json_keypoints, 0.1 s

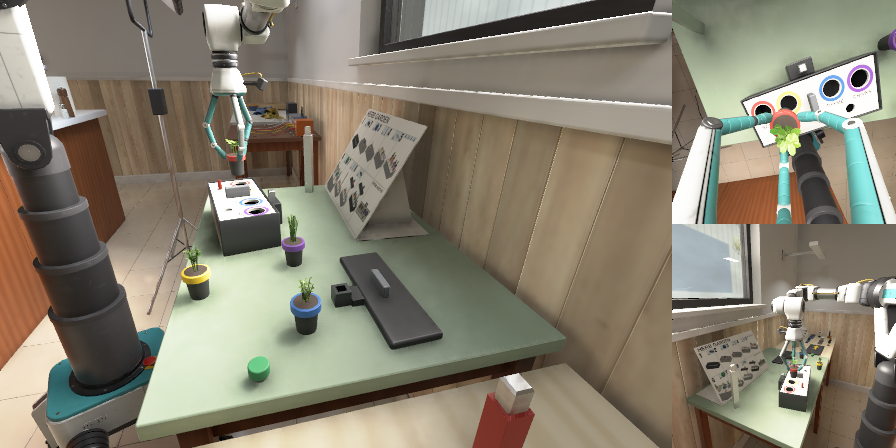R 398 -89 173, -1 -2 -100, -88 -48 2, 41, tips 0 -26 199, 25 15 199, -22 13 199. Base. Camera 109 -931 362, 54 74 -41, 81 -59 1
{"arm": {"points": [399.9, -87.0, 292.6, 425.1, -75.0, 172.0, 371.8, -103.7, 173.2], "thumb": [0.0, -25.7, 198.5], "index": [24.6, 14.7, 199.1], "middle": [-22.2, 13.2, 198.7]}, "base": [0.0, 0.0, 0.000]}

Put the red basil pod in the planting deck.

{"arm": {"points": [414.5, -50.7, 269.7, 433.9, -41.3, 149.5, 393.8, -63.0, 149.9], "thumb": [0.0, -12.7, 195.1], "index": [6.8, 3.8, 193.4], "middle": [-5.4, 3.6, 193.2]}, "base": [0.0, 0.2, 0.000]}
